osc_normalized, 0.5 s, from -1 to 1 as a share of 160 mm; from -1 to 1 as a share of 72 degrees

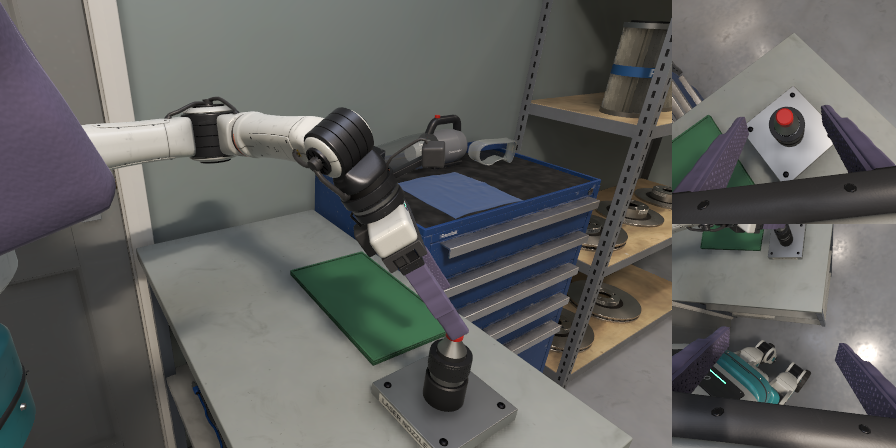R 338 -158 534, 16 39 -90, 42 -86 -30, 128. L 611 192 188, 58 -5 -81, -9 -100 0, 88. Base. Camera 408 -280 533, 10 90 -43, 99 -9 4

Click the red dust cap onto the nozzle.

[0.000, 0.000, 0.000, 0.000, 0.000, 0.000, -1.00, -0.318, 0.033, 0.315, 0.000, 0.000, 0.000, -0.99, 0.000, 0.000, 0.000]
